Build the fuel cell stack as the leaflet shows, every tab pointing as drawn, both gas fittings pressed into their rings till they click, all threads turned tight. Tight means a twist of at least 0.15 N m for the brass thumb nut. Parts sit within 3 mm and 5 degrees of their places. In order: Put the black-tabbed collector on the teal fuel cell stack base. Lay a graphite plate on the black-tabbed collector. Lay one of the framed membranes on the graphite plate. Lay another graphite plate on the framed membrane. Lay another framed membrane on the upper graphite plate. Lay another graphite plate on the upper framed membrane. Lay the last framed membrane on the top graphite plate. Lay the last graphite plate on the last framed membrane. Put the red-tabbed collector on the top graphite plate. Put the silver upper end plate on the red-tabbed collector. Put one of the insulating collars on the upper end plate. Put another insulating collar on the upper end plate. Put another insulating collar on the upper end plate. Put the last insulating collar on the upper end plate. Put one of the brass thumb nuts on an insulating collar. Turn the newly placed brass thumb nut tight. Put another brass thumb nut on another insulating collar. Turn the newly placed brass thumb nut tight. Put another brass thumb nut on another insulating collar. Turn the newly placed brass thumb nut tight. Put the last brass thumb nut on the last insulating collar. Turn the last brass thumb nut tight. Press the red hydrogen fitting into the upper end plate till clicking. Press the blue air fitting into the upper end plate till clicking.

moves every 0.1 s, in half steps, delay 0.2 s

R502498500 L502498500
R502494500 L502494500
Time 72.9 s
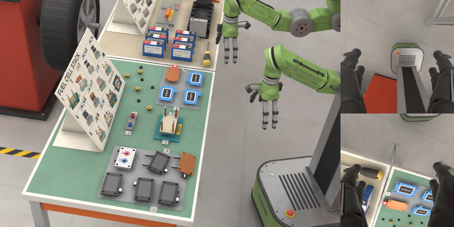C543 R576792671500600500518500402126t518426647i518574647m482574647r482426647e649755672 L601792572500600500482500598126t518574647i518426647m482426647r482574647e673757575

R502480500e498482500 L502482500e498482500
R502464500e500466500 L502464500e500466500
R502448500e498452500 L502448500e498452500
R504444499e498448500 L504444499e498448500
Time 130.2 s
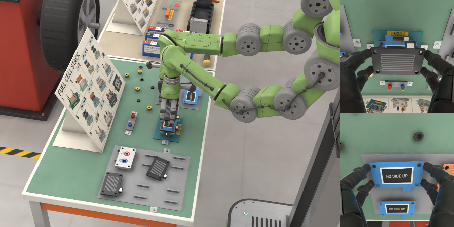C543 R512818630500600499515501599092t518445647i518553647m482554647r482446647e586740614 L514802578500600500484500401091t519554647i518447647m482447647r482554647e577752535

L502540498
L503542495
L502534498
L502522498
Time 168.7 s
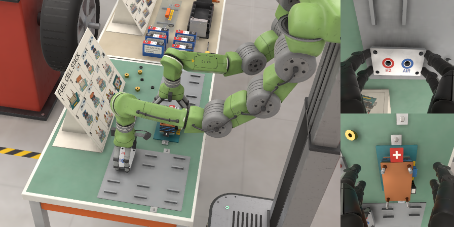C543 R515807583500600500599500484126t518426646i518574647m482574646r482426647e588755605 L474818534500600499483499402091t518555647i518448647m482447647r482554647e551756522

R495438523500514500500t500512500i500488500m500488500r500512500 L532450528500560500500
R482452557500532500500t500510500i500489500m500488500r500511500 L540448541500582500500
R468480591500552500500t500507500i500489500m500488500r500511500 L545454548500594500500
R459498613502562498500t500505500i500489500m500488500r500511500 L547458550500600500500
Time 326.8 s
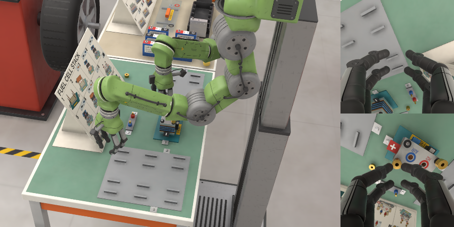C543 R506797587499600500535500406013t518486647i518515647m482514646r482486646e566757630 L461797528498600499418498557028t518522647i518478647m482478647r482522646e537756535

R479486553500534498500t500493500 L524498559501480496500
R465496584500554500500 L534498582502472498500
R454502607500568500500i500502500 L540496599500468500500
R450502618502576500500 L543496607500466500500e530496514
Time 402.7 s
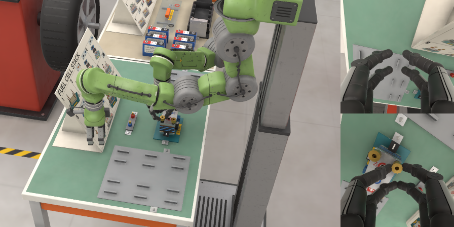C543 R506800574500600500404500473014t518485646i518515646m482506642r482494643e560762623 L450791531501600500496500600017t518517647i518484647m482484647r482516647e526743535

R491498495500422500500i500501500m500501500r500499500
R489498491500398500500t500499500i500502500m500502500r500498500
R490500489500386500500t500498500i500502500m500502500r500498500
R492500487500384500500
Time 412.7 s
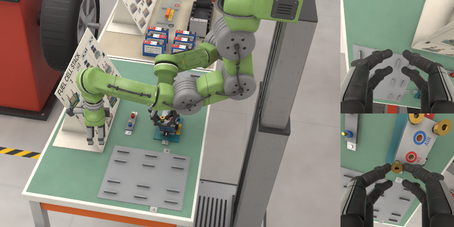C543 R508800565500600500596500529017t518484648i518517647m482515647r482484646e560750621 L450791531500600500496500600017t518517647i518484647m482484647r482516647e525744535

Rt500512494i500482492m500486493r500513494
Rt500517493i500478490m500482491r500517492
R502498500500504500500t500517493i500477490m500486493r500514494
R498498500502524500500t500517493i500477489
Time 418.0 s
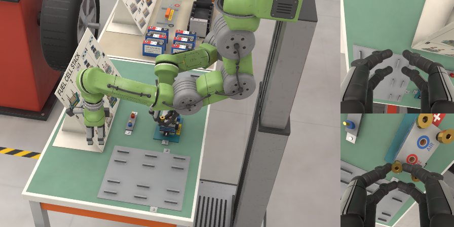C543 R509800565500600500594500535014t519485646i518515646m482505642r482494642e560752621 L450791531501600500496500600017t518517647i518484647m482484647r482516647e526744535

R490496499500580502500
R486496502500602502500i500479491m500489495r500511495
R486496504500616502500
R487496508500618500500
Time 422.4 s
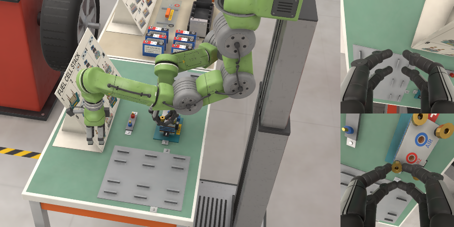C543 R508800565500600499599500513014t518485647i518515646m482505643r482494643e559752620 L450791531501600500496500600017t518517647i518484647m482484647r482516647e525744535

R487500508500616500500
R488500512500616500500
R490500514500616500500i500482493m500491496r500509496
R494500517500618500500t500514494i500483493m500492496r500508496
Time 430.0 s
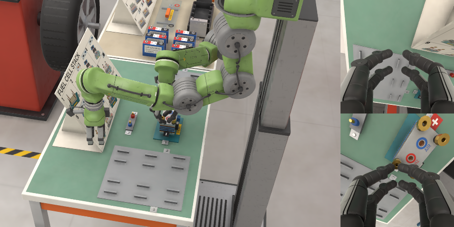C543 R509797565500600500590500543007t518488646i518511646m482511646r482489646e560751621 L450791531501600500496500600017t518517647i518484647m482484647r482516647e525744535

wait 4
R500500502
hold
hold
hold
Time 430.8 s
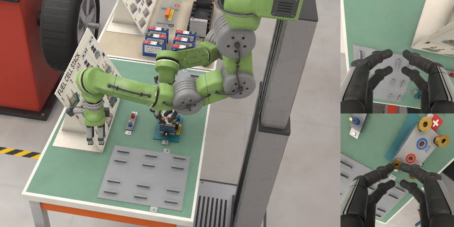C543 R509797565500600500590500543008t518488646i518512646m482512647r482488647e560751621 L450791531501600500496500600017t518517647i518484647m482484647r482516647e525744535

R504504501500500502500
R504508501
R504512501
R502514500
R502520502
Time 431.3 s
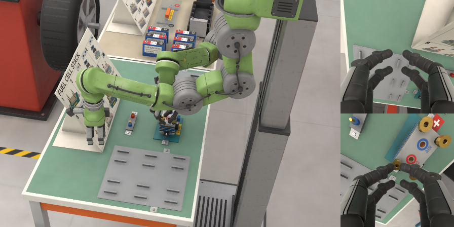C543 R509798565500600500590500543008t518488646i518512646m482512647r482488647e560751621 L450791531501600500496500600017t518517647i518484647m482484647r482516647e525744535

R502524502t500501501i500499501m500498500r500502500
R502524502t500502500i500497500m500494498r500506498
Rt500509496i500487496m500485493r500515493
Rt500515493i500478491m500477488r500522488
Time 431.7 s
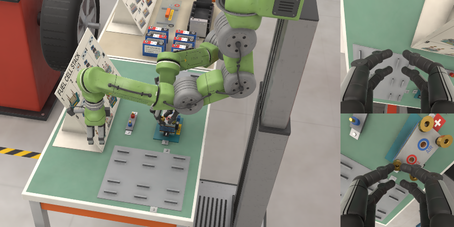C543 R509798565498600500590501543008t518490646i518514645m482510647r482490646e560751621 L451791531500600500496500600017t518517647i518484647m482484647r482516647e525744535

Ri500477491r500519490
Rt500514494i500476490m500481490r500519490
R502522502500502498500
R502522502498516498500
R500522500497528496500
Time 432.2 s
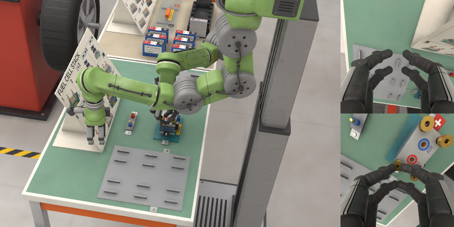C543 R509798565498600501590501543005t518492645i518513644m482505644r482495644e560752620 L451791531500600500496500600017t518517647i518484647m482484647r482516647e525744535

R498524500497536496500
R498524500499538496500t501513494i500478491m500483491r500517491
R498524500500540498500
R498524500498540498500
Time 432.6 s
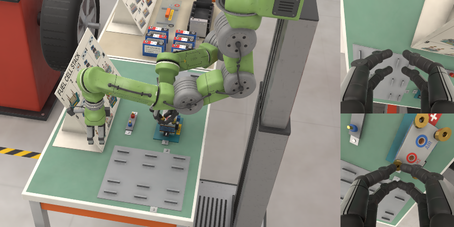C543 R508798565498600501597501524005t518492645i518513644m482505644r482495644e559752620 L450791532500600500496500600017t518517647i518484647m482484647r482516647e525744535

R498522502498540498500
R496522503497540496500
R496524503497540496500
R498524502498540498500
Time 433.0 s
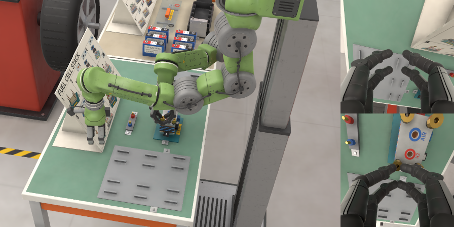C543 R507798565498600501600502497005t518492645i518513644m482505644r482495644e558753619 L450791531500600500496500600017t518517647i518484647m482484647r482516647e525744535

R498524502498540498500
R498524502498540498500
R497524505498540498500
R499524504500540500500
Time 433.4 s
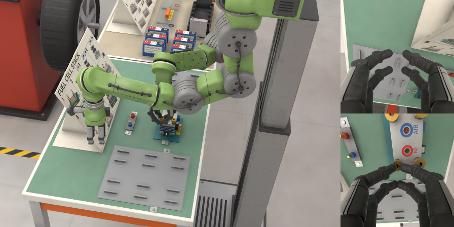C543 R505798565499600501595501470005t518492645i518513644m482505644r482495644e557754618 L450791532500600500496500600017t518517647i518484647m482484647r482516647e525744535

R499524504500540500500
R499524504498540498500
R497522506498542498500
R499524506498538500500
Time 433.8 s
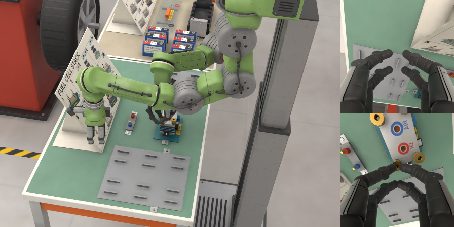C543 R504798565499600502584501445005t518491645i518512644m482505644r482495644e556755618 L451791531500600500496500600017t518517647i518484647m482484647r482516647e525744535

R501524504498526500500
hold
hold
R503524504500516500500m500482490r500518490
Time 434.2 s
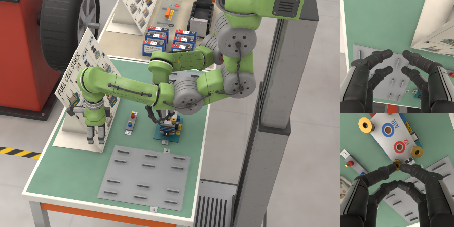C543 R504798566500600501571501429005t518491645i518512644m482505644r482495644e556755618 L451791531500600500496500600017t518517647i518484647m482484647r482516647e525744535

R501524506500530500500
R499524508498538500500
R499524508498540500500
R501524508500540500500
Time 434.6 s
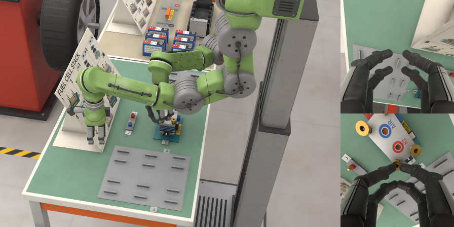C543 R503798567500600501558501419005t518491645i518512644m482505644r482495644e556756618 L450791531500600500496500600017t518517647i518484647m482484647r482516647e525744535

R501524508500536500500
R503524506500524500500
Rt501514493i500478490m500481490
hold
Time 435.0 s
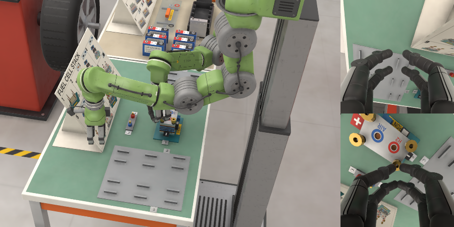C543 R503798567501600501540500408005t518491645i518512644m482505644r482495644e555756618 L450791531500600500496500600017t518517647i518484647m482484647r482516647e525744535

hold
R503522506500516502500t501515493i500477490m500481489r500519489
R501522508500532502500
R501522510500540502500
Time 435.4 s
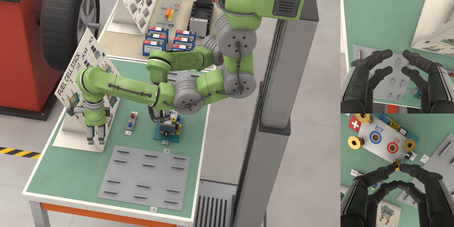C543 R503798567501600501538500407005t518490645i518511644m482505644r482495644e555756618 L450791531500600500496500600017t518517647i518484647m482484647r482516647e525744535

R501524510500540500500
R503524510500540500500
R503524510500536502500
R503524508500524502500
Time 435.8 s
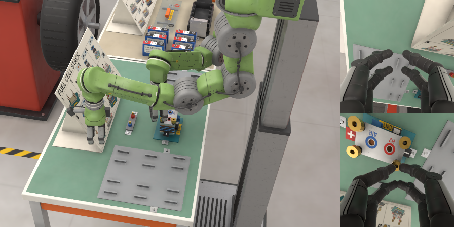C543 R502798568501600500513500401005t517490645i518511644m482505644r482495644e555757619 L451791531500600500496500600017t518517647i518484647m482484647r482516647e525744535

hold
hold
R503524508500518502500
R503524510502532502500
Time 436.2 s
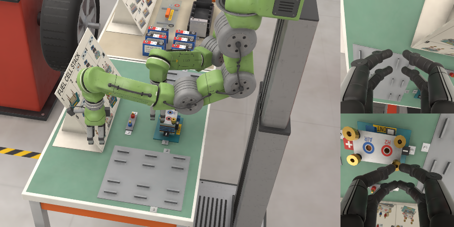C543 R502798569501600500500500400005t517490645i518511644m482505644r482495644e556758619 L451791531500600500496500600017t518517647i518484647m482484647r482516647e525744535

R505524509502540502500
R505524509502540502500
R506524511500540500500
R505524509500536500500
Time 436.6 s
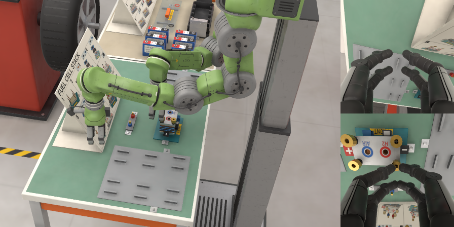C543 R502798570501600500480500402005t517490645i518510644m482505644r482495644e556759619 L450791531500600500496500600017t518517647i518484647m482484647r482516647e525744535

R507524507502524502500
R507524505502512502500
hold
hold
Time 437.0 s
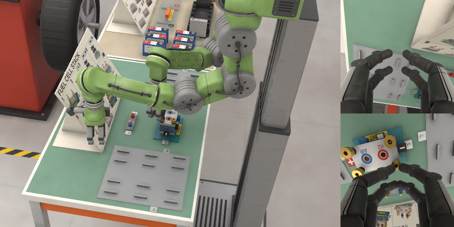C543 R502798571501600499462500407005t516490645i518510644m482505644r482495644e556759620 L450791531500600500496500600017t518517647i518484647m482484647r482516647e525744535

R507524505502516502500
R509524507502530502500
R509524509502538500500
R511524507504540499500
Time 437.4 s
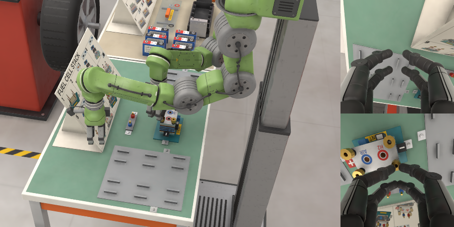C543 R502798571501600499457499410005t516490645i518510644m482505644r482495644e557760620 L450791531500600500496500600017t518517647i518484647m482484647r482516647e525744535

R511524507504540499500
R513524506502536500500
R511524505502524500500
hold
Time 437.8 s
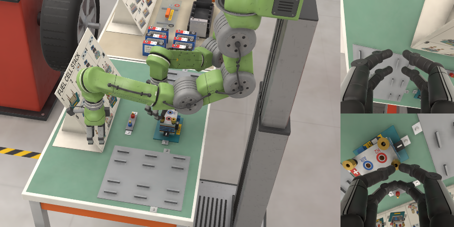C543 R503798572501600499436500423004t515490645i518510644m482505644r482495644e557761621 L450791532500600500496500600017t518517647i518484647m482484647r482516647e525744535

hold
R510518501502504502500t503516494i500479490r500519490
R508512501t503512496i500484494m500487494r500513494
R508506501t503503499i500495499m500499499r500501499
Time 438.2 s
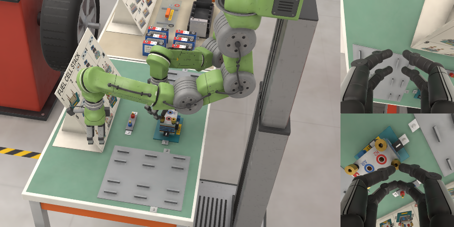C543 R503798573501600499431500428004t515490644i518510644m482505644r482495644e557761621 L450791532500600500496500600017t518517647i518484647m482484647r482516647e525744535

R508498501502504500500t503496501i500503501m500508502r500492502
R508494499t502495502i500504502m500509502r500491502
R506490499t502494502i500504502m500507502r500493502
Rt501497501i500502501
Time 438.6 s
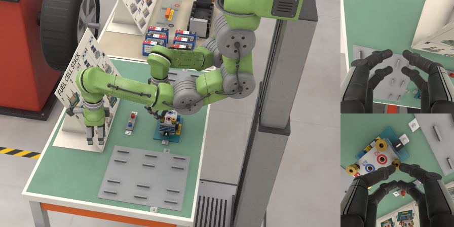C543 R504798573501600499430500429007t517489645i518512645m482509645r482491645e558760621 L450791531501600500496500600017t518517647i518484647m482484647r482516647e525744535

R503496504t501500500
Re500488500
hold
hold
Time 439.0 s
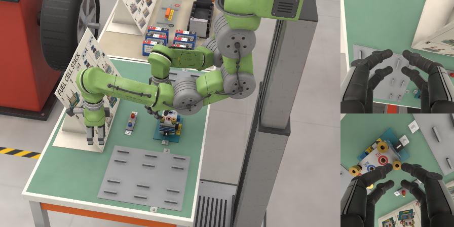C543 R504797573501600500429500429013t518485647i518515647m482514647r482486646e558760621 L450791531500600500496500600017t518517647i518484647m482484647r482516647e525744535

hold
R504494501500488502500t500502500i500498500m500498500r500502500
R505490505500474502500t500504499i500494498m500495498r500505498
R507490509500452502500t500501500i500498500m500498500r500502500
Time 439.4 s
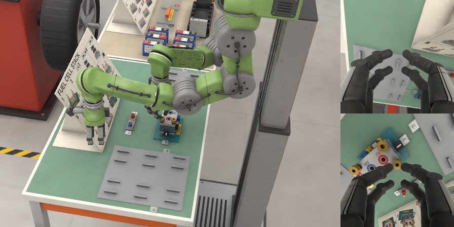C543 R504797573501600500430500429012t519486647i518515647m482514647r482486647e558759621 L450791531501600500496500600017t518517647i518484647m482484647r482516647e525744535

R510494513500432500500
R512498514500414500500
R512498516500406500500
R514498516500402500500
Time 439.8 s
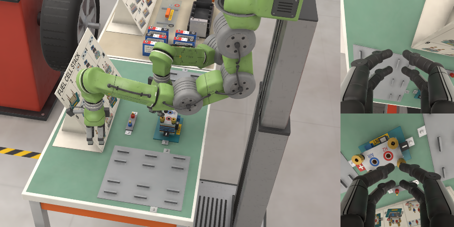C543 R505795575500600500469500405008t519488647i518512647m482512647r482488646e560757623 L450791531501600500496500600017t518517647i518484647m482484647r482516647e525744535

R514498516500402500500
R512498516500400500500
R512498516500400500500
R514498516500400500500
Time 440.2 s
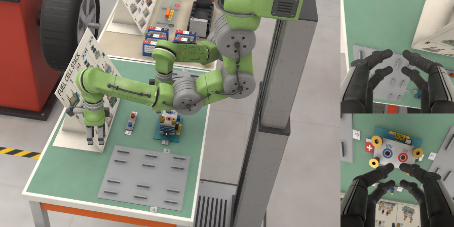C543 R507795577500600500529500404008t519487647i518512647m482512647r482488646e563754626 L450791531501600500496500600017t518517647i518484647m482484647r482516647e525744535

R514500516500400500500
R512498516500400502500
R512498516500400500500
R514498516500400500500
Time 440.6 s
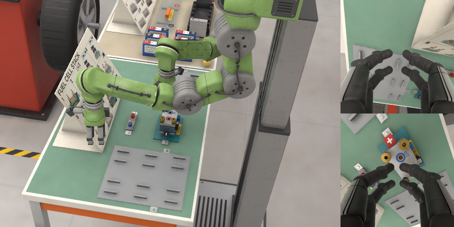C543 R509794580500600500585500447008t519487647i518512647m482512647r482488647e567751630 L450791531501600500496500600017t518517647i518484647m482484647r482516647e525744535

R514498514500402500500
R512498514500410500500
R510498513500420500500
R508500511500440500500
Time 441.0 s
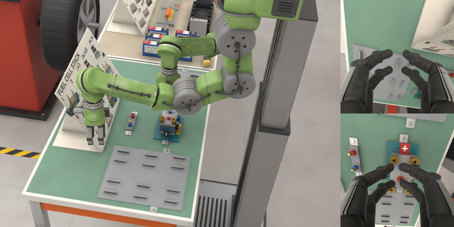C543 R512794583500600500599500514008t519487647i518512647m482512647r482488647e570748632 L450791531501600500496500600017t518517647i518484647m482484647r482516647e525744535

R507500507500462500500
R505498503500482500500
Re507474505
Re505476503 Le500502500
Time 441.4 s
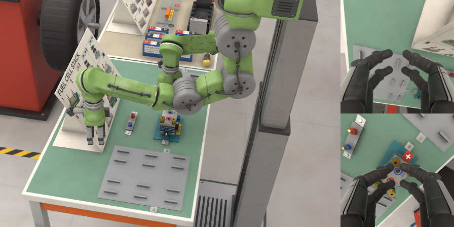C543 R513794585501600500587499549008t519487647i518512647m482512647r482488647e571746633 L450791531501600500496500600017t518517647i518484647m482484647r482516647e525744535

hold
hold
R502506500498500502500e500516500 Le498512500
R500510500e502516502
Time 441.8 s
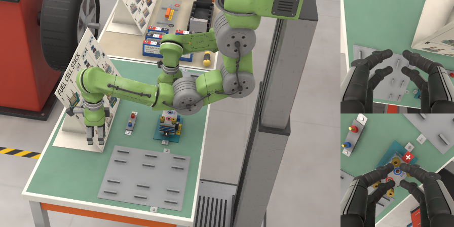C543 R513794585501600500587499550008t519487647i518512647m482512647r482488647e571743634 L450791531501600500496500600017t518517647i518484647m482484647r482516647e525744535

R500514500
R500510500
R502510500
hold
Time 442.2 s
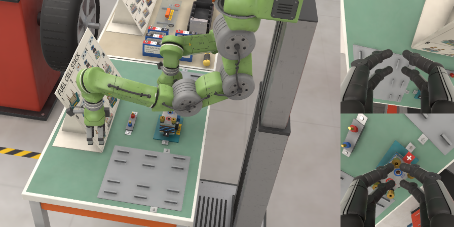C543 R513796585500600499587500550008t519487647i518512647m482512647r482488646e572746634 L450791531500600500496500600017t518517647i518484647m482484647r482516647e525746535

hold
hold
R502502502
R500506502
R500512502
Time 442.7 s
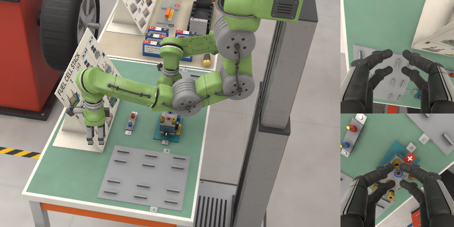C543 R513797585500600500587500550008t519487647i518512647m482512647r482488647e572746634 L450791531501600500496500600017t518517647i518484647m482484647r482516647e525746535

R502514500
R502520502
R502524502t500502500i500498501m500498500r500502500
Rt500504499i500496500m500495498r500505498
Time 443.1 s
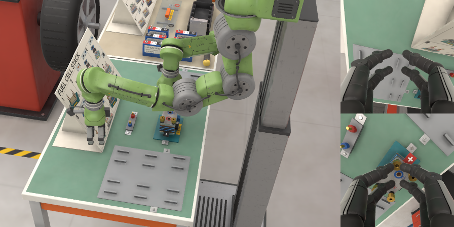C543 R513798585499600500587501550009t519487646i518513645m482512647r482488647e572747634 L450791531500600500496500600017t518517647i518484647m482484647r482516647e525746535

Rt500510496i500487496m500485494r500515494
R502522502500500498500t500516492i500478490m500478488r500522488
R502522502t500516492i500477489m500480489r500519489
Rt500514493i500477490m500482490r500518490
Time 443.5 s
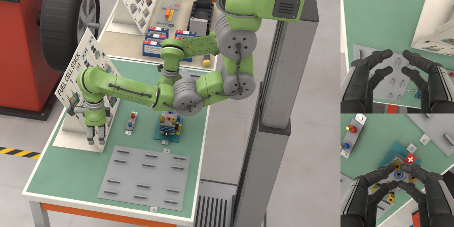C543 R513798585498600500587501550005t519491645i518512644m482506644r482495644e572747634 L451791531500600500496500600017t518517647i518484647m482484647r482516647e525746535

R502522502499502496500m500482490
R500522500499514496500t500514493i500476490m500481490r500518490
R498522500498526498500
R498522500498534498500
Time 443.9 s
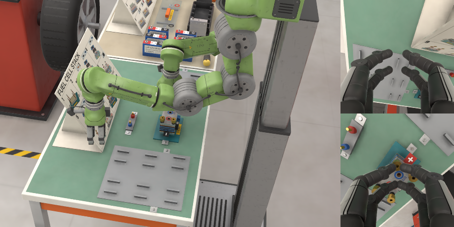C543 R512798585499600501589501546005t518491645i518512644m482505644r482495644e571747633 L451791531500600500496500600017t518517647i518484647m482484647r482516647e525746535

R496522499497536496500
R496522499497538496500
R498522498498536498500
R498522498498524498500
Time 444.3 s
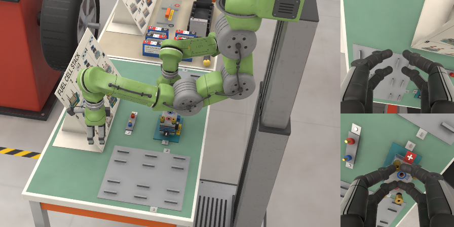C543 R511798585499600501597501523005t516491645i518512644m482505644r482495644e570748633 L451791532500600500496500600017t518517647i518484647m482484647r482516647e525746535

R500522500
hold
hold
R500522500498514498500
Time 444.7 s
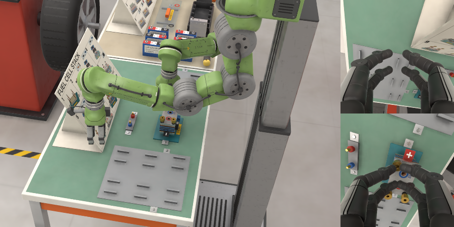C543 R511798585499600501599501514005t516491645i518512644m482505644r482495644e570749632 L451791531500600500496500600017t518517647i518484647m482484647r482516647e525746535

R498524500498526498500
R496524501498532498500
R496524501500532498500
R498524500500522498500
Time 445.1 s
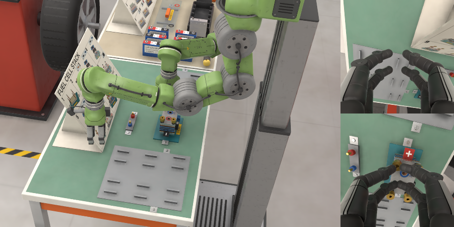C543 R510798584499600501600501500005t516491645i518512644m482505644r482495644e569749632 L451791531500600500496500600017t518517647i518484647m482484647r482516647e525746535

R500524502498510498500
hold
hold
R503518504t501514494
